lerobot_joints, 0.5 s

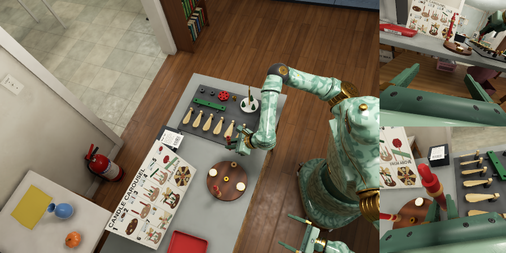R joints 134 17 -109 102 -148 101 73, 640 -79 138, 75 -21 -62, -28 -96 0, 17. L joints -52 62 35 144 -49 -7 -69, 432 288 17, 87 -47 -17, -47 -88 3, 110. Torso joints 179. Base. Camera 598 398 1263, 18 -46 -87, -98 1 -20
{"right_j1.pos": 134.2, "right_j2.pos": 16.6, "right_j3.pos": -109.3, "right_j4.pos": 102.0, "right_j5.pos": -148.3, "right_j6.pos": 100.5, "right_j7.pos": 73.0, "right_grip.pos": 15, "left_j1.pos": -51.9, "left_j2.pos": 62.4, "left_j3.pos": 35.1, "left_j4.pos": 143.9, "left_j5.pos": -49.3, "left_j6.pos": -7.4, "left_j7.pos": -69.0, "left_grip.pos": 100, "t1.pos": 179.3, "forward.pos": 0.0, "left.pos": 0.0, "turn_left.pos": 0.0}

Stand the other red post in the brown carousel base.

{"right_j1.pos": 133.5, "right_j2.pos": 5.7, "right_j3.pos": -110.6, "right_j4.pos": 96.4, "right_j5.pos": -145.6, "right_j6.pos": 100.0, "right_j7.pos": 77.9, "right_grip.pos": 0, "left_j1.pos": -51.6, "left_j2.pos": 62.5, "left_j3.pos": 34.7, "left_j4.pos": 143.8, "left_j5.pos": -49.4, "left_j6.pos": -7.3, "left_j7.pos": -69.0, "left_grip.pos": 100, "t1.pos": 180.1, "forward.pos": 0.0, "left.pos": 0.0, "turn_left.pos": 0.0}
